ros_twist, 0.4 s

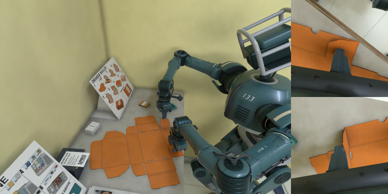R 415 -179 63, 0 5 -100, -9 99 5, 0. L 396 23 20, 2 -22 -98, -9 97 -22, 0. Base. Camera 600 655 742, -8 -84 -53, -99 11 -2

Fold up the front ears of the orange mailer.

right_twist: {linear: {x: -0.010, y: 0.107, z: -0.037}, angular: {x: 0.32, y: 0.03, z: 0.00}}
right_gripper: {position: 0.001}
left_twist: {linear: {x: 0.000, y: 0.000, z: 0.000}, angular: {x: 0.00, y: 0.00, z: 0.00}}
left_gripper: {position: 0.000}
cmd_vel: {linear: {x: 0.000, y: 0.000}, angular: {z: 0.000}}
